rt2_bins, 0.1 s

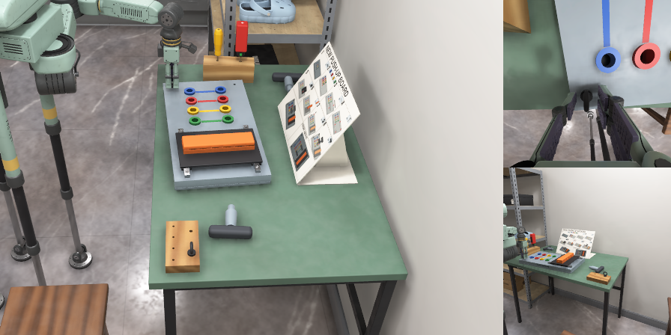R 483 338 70, 0 0 -100, 24 -97 0, 36. Base. Camera 993 -1410 1197, -9 76 -64, 98 17 6

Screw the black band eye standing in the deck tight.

0 133 126 129 128 128 133 178 128 128 128
